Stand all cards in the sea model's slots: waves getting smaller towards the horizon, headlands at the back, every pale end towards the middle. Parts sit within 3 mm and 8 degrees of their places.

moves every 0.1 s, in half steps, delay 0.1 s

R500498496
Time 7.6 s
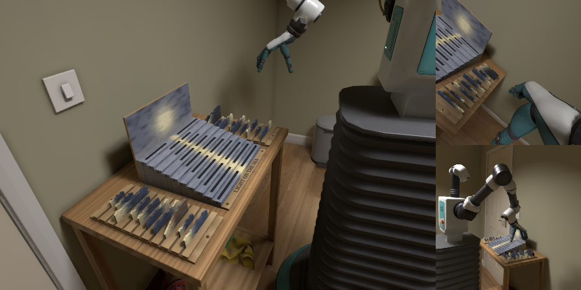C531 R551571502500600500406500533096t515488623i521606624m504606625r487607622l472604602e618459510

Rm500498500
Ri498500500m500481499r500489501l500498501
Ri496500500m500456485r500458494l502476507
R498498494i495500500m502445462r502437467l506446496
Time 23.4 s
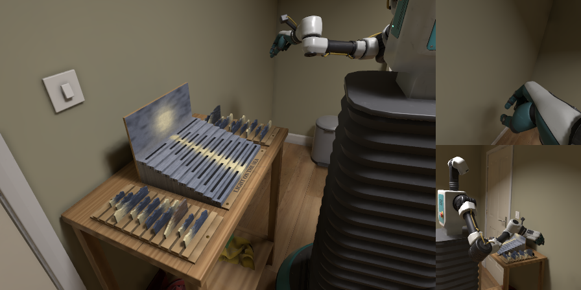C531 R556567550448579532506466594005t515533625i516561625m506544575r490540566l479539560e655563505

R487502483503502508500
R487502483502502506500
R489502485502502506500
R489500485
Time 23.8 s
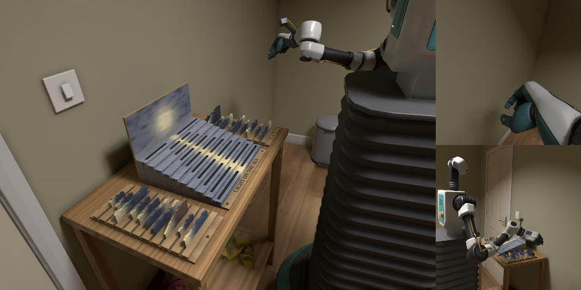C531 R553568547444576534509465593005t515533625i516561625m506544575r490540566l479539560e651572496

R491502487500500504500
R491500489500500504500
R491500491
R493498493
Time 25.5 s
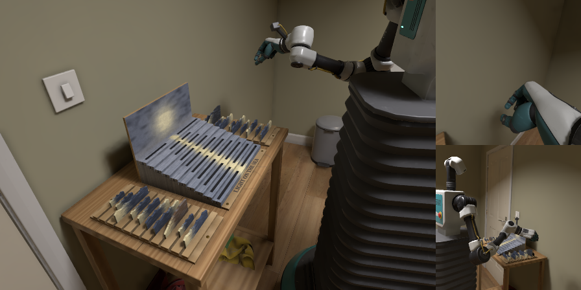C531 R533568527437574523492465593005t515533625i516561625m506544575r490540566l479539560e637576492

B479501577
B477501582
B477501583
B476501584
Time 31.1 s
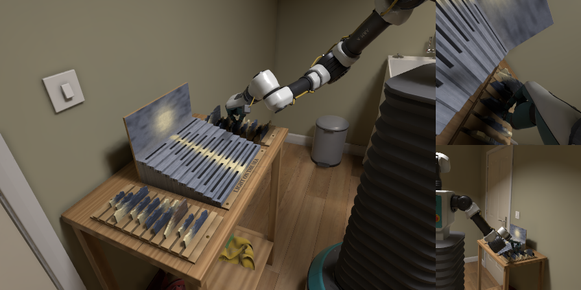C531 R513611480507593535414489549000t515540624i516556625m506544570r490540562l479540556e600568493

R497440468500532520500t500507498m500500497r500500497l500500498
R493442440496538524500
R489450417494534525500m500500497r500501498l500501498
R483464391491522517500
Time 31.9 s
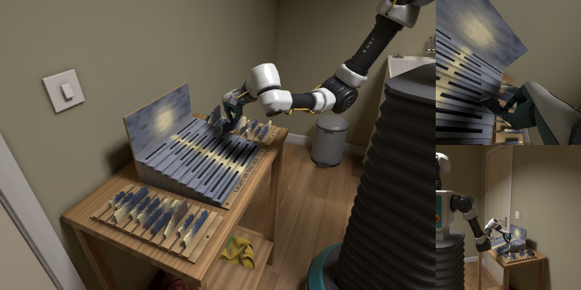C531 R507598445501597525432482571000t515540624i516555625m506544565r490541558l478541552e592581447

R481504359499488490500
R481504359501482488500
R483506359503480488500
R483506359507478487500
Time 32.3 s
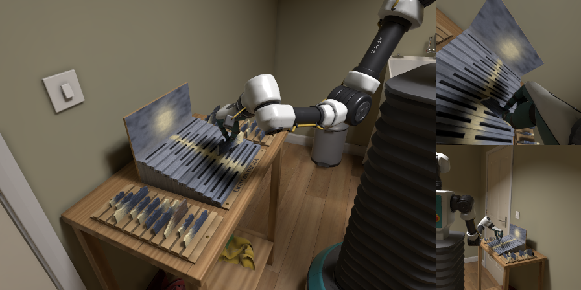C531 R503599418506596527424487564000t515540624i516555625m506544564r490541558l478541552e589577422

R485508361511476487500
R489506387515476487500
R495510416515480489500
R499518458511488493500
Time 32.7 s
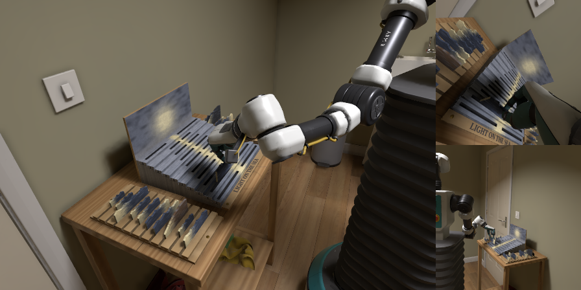C531 R500601395510592537414489550000t515540624i516555625m506544564r490541558l478541552e586567405

R501524484
R502518500
R502506502500500500500
hold
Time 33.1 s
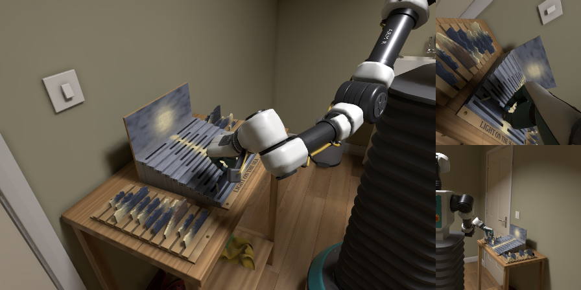C531 R500605393510591539413489548000t515540624i516555625m506544564r490541558l478541552e585566404

hold
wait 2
R504498500
R506498502
hold
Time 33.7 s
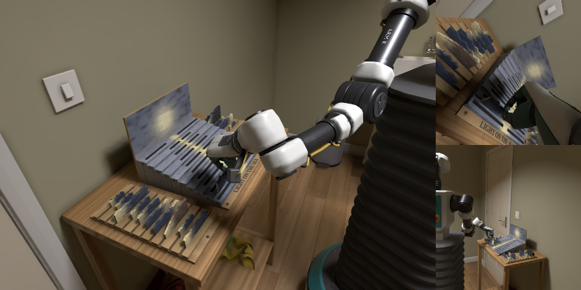C531 R500605393511591540413489548000t515540624i516555625m506544564r490541558l478541552e585566404

hold
hold
R502506496506502500500
R501516492512502499500
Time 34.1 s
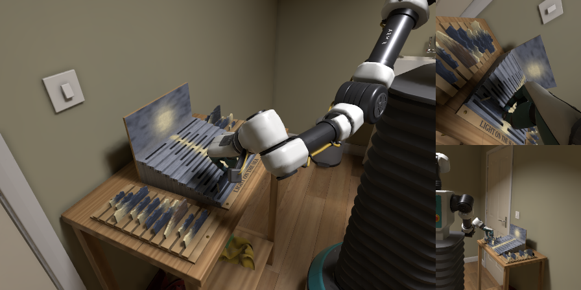C531 R500605393511591540413489548000t515540624i516555625m506544564r490541558l478541552e585566403

R502516494510502499500
R502510498
R502506500
R504508500
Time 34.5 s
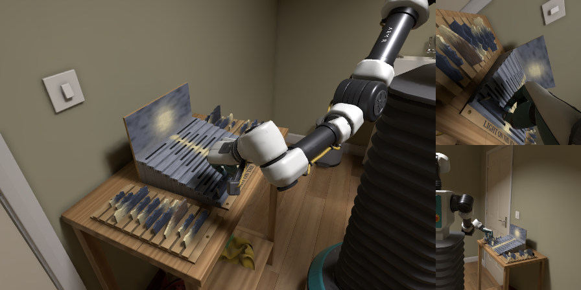C531 R500608392512589544414487549000t515540624i516555625m506544564r490541558l478541552e584564402

R504508500
R502508498
R500504494
R499500492498500502500
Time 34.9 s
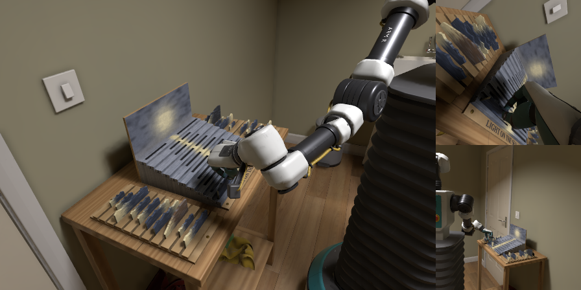C531 R500611392512589544414487549000t515540624i516555625m506544564r490541558l478541552e583563402

R502500496494500502500
R504500502490500505500
R504502506489500507500
R506502505491500507500
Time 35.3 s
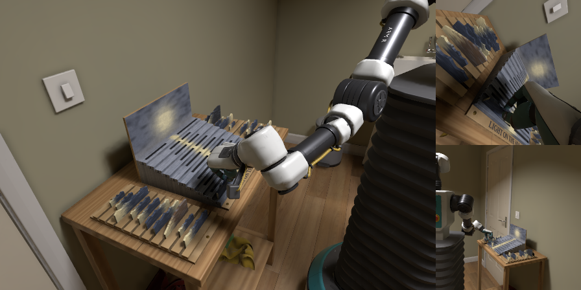C531 R500611392510591540414487549000t514540624i516555625m506544564r490541558l478541552e585566403

R504500504
hold
hold
hold
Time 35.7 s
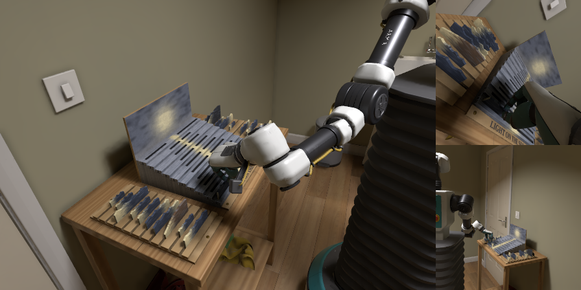C531 R500612392508592537414487550000t514540624i516555625m506544564r490541558l478541552e586567404

Rt501504499i501496499
R504496500498500500500t501500500i500499500
Rt500498500i500502500
Rt499496500i499504500
Rt499496500i499505500
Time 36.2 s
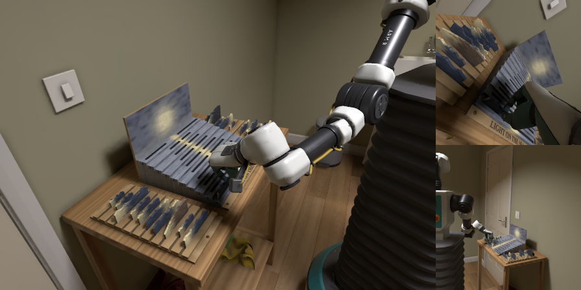C531 R500612392508593537414487550000t515537624i516557625m506544564r490541558l478541552e587567404

Rt500496500i499503500m500500501r500500501l500500501
Rm500499505r500499504
Rm500500504l501497503
Rm500500503l501498504
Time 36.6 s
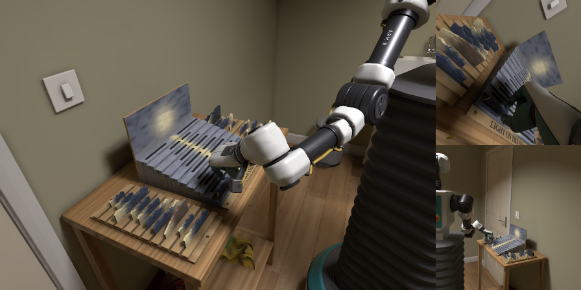C531 R500612392508593537414488550003t514534624i515560626m507543568r490540561l478541554e587567404

Rm500500502r500500502l500499502
R502496500m500500502r500500502l500500502
R500494500m500500502r500500502l500500502
R500486500m500500502r500500502
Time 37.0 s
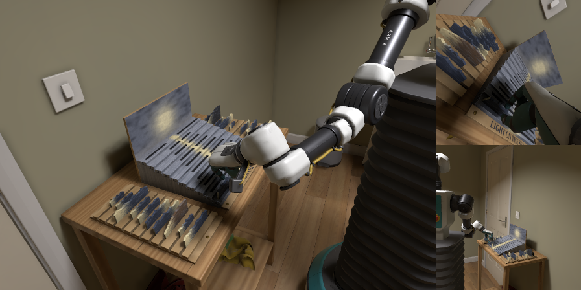C531 R500612392508593537414488550003t514534624i515560626m507544570r490540563l478539557e586567404

R502472500m500500502r500500502l501500502
R503462512498502504500m500500502r500500502
R503462534495506508500m500500502
R500472568493510515500m499500502l500500501
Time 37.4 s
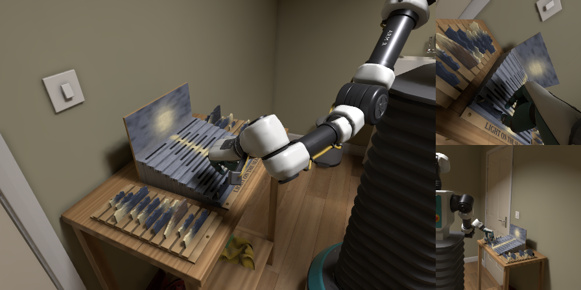C531 R500607395506593535415486551003t514534624i515560626m507543573r490540566l479539559e587569406

R496478603493514519500
R495484631496516520500m500500501
R493488641500514522500
R495490641502512520500
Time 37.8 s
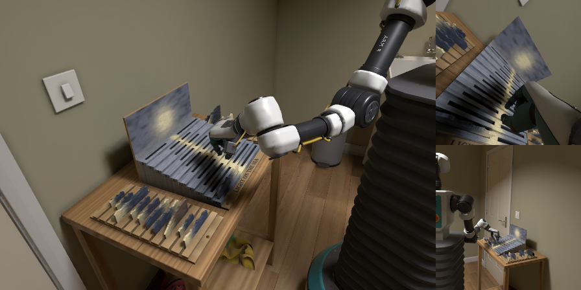C531 R498604418497595532423478559003t514534624i515560626m506543574r490540566l478539560e590577422

R497490639502508520500
R497490639504506520500
R497492639505502518500
R497490639507500515500
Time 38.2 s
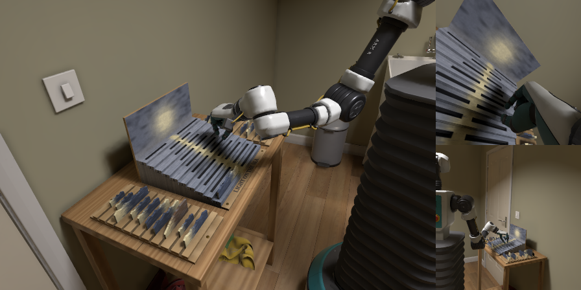C531 R497603446486593534429467562003t514534624i515560626m507543574r490540566l478539560e593582447

R497488635507498513500
R499488633509496513500
R499488633511494511500
R500488626511492507500
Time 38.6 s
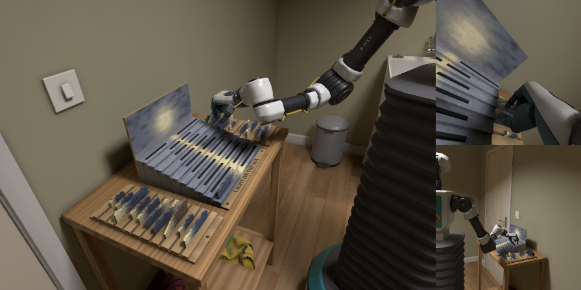C531 R495601472477590538431457558003t514534624i515560626m507543574r490540566l478539560e596577475

R500488618510490505500
R500486604508488503500
R501486584508486501500
R500490552506486500500
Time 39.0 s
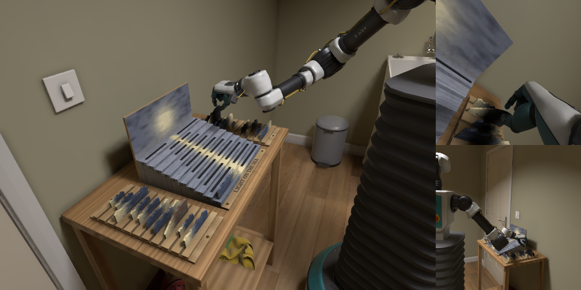C531 R495599494471587541427453550003t514534624i515560626m507543574r490540566l478539560e598560500

R500502524502490498500
R500508506
hold
hold
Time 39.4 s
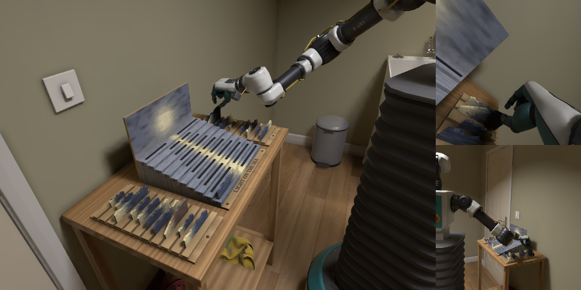C531 R495600497470587540425453546003t514534624i515560626m507543574r490540566l478539560e598555504

hold
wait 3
R500498496
R498498496
hold
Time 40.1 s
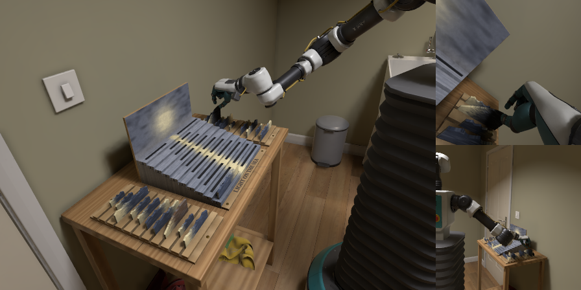C531 R495601497471587540425453546003t514534624i515560626m507543574r490540566l478539560e598555504

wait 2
Rt502510499i504507500
Rt503515496i504509500
Ri505509500
Ri503509500
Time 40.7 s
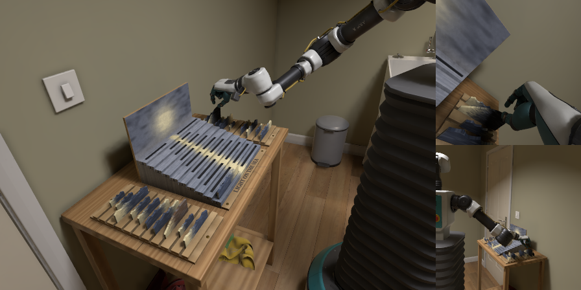C531 R494600497471587540425453546000t516544622i519567626m507543574r490540566l478539560e598555504

hold
Rt500501500
Ri500502500
hold
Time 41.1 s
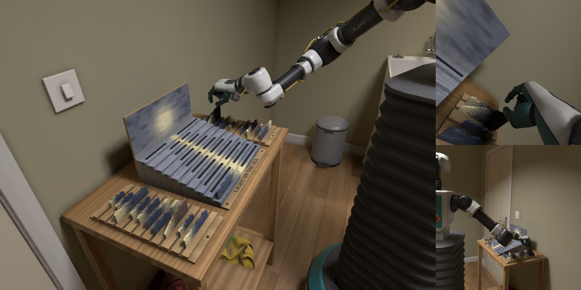C531 R494601497471587540425453546000t517549621i521575626m507543574r490540566l478539560e598555504

hold
R502512498
R502530496
R502544498
R500544498
R500538498502498500500
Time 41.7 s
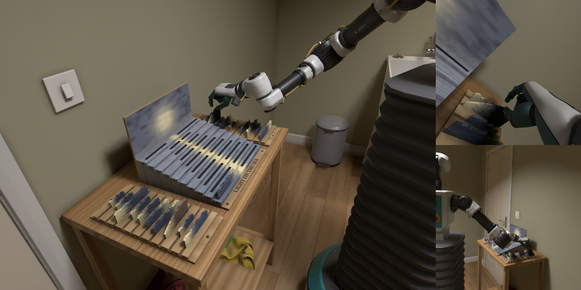C531 R495606497471587540425453546000t517549621i521575626m507543574r490540566l478539560e599560500

R500528496
R502514498
R502504498
hold
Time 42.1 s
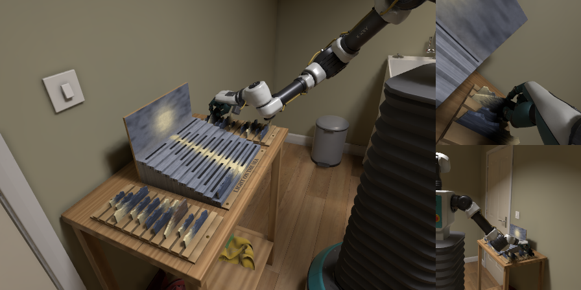C531 R495612497470586541424453545000t517549621i521575626m507543574r490540566l478539560e601565496

hold
hold
Rt502509495i500498500
hold
Rt502509495i500498500
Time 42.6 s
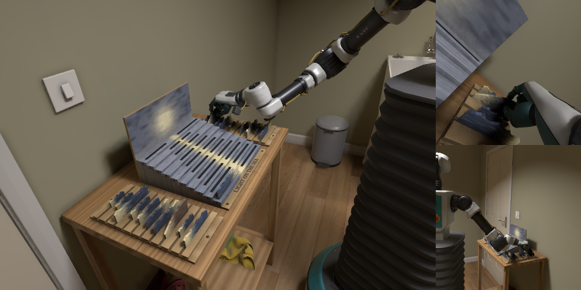C531 R495612497470586541424453545000t519555617i521574626m507543574r490540566l478539560e601565496

Rt501506497i500498500
Ri500498500
Rt501505497
Rt500505498
Rt500504499
